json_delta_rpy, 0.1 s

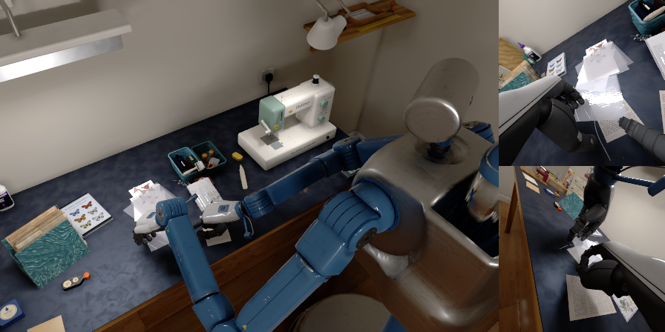R 555 379 4, 16 14 -98, 69 69 21, 0, tips 46 111 134, 41 156 172, 8 57 91, -14 53 84, -31 54 77. L 621 548 34, -10 -4 -99, -91 -39 11, 84, tips 21 -14 177, 30 -120 178, 6 -119 178, -18 -120 173, -39 -123 156. Camera -285 831 1328, 57 -42 -70, -57 -82 3

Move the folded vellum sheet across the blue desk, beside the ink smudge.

{"right": {"position": {"x": -0.2, "y": -0.1, "z": -0.8}}, "left": {"position": {"x": -0.2, "y": 0.0, "z": -1.3}}}
